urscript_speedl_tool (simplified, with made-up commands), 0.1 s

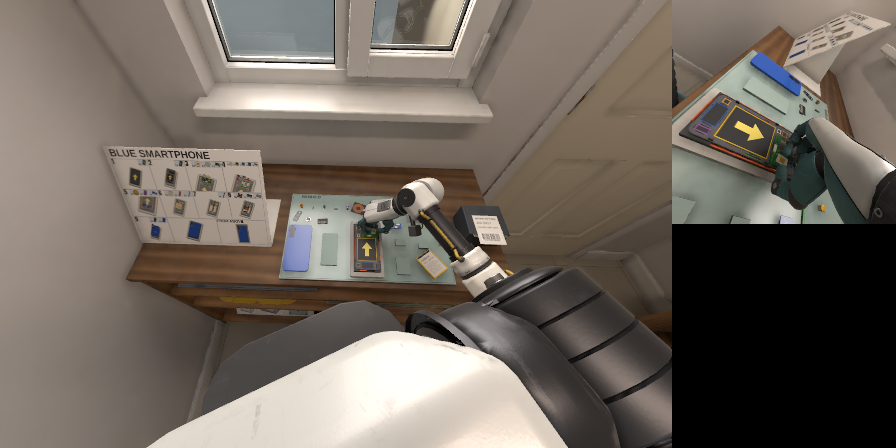R 121 675 398, -1 100 0, -98 -1 17, 7, tips 18 30 106, 19 59 107, 7 44 69, -10 41 61, -22 39 56. Base. Camera 708, 0 85 53, 100 0 0

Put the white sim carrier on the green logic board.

speedl(in_tool([0.005, -0.012, -0.001, 0.00, 0.00, 0.00]), a=5)
rq_move(238)
set_thumb([0.000, 0.000, 0.000])
set_index([0.000, 0.000, 0.000])
set_middle([0.000, 0.000, 0.000])
set_ring([0.000, 0.000, 0.000])
set_little([0.000, 0.000, 0.000])
set_base([0.000, 0.000, 0.00])
